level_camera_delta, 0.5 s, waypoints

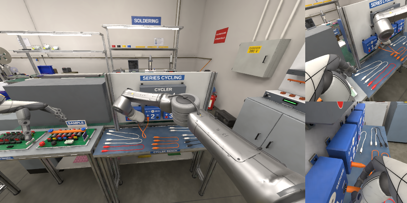R -102 450 599, -21 84 51, 96 26 -3, 0, tips 18 41 121, 19 63 122, 7 49 68, -11 46 60. L -433 281 333, 33 94 -10, -26 -1 -96, 104, tips 9 10 133, 25 -112 135, 6 -113 135, -11 -113 131. Base. Camera 1341, 0 44 90, 100 0 0

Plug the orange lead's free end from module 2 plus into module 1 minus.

R501500507t503530484i507470479m500500501r500500500 L500500501 B500500500
